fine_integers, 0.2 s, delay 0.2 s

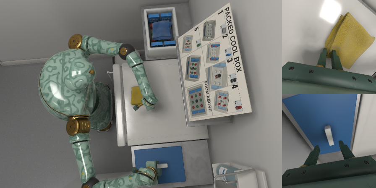R 550 -492 115, 34 0 -94, -4 100 -1, 60. L 519 -94 23, -3 13 -99, -24 96 13, 16. Base. Camera 470 -306 1277, 1 21 -98, 100 -5 0
55038,-49249,11515,-545,27906,-62,6002,51910,-9442,2268,3860,-30924,-2074,1554,0,0,0

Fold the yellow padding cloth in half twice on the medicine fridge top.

55078,-49261,11488,-572,27899,-75,6002,51979,-9537,2235,3863,-30908,-1969,1413,-2,0,-1
